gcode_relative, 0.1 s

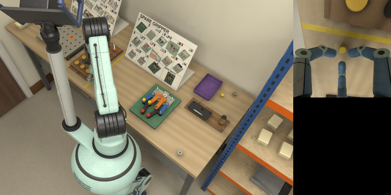R 243 389 21, -1 -1 -100, 94 -35 -1, 28, tips 0 -22 133, 19 11 132, -19 11 132. Base. Camera -339 -455 1322, 43 35 -83, 64 -77 0

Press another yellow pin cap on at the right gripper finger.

G91 G1 X-0.1 Y2.5 Z-10.0 A0.0 B0.0 C0.0 S28.0
